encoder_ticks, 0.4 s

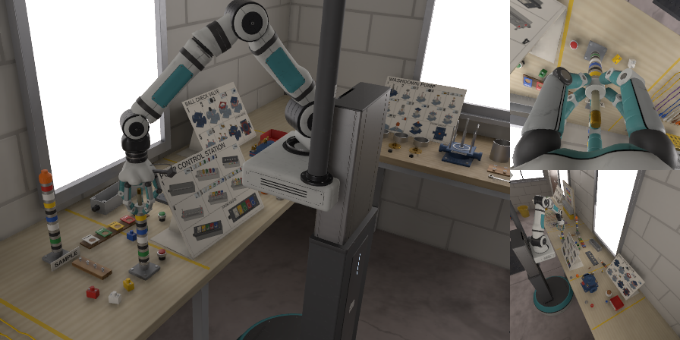R joints -51 30 106 0 44 -8, 387 408 1013, 0 0 -100, 52 86 0, 29, tips 0 -23 146, 23 -7 146, 13 19 147, -12 17 147, -21 -6 147. Torso joints 778. Base. Camera -506 1332 1744, 44 -79 -43, -86 -51 4
1466,2393,3251,2050,2547,1958,29,0,-23,146,23,-7,146,13,19,147,-12,17,147,-21,-6,147,778,0,0,2048

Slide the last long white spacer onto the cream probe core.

1465,2393,3252,2050,2548,1958,42,0,-28,146,27,-9,146,17,23,147,-18,24,147,-28,-9,147,778,0,0,2048
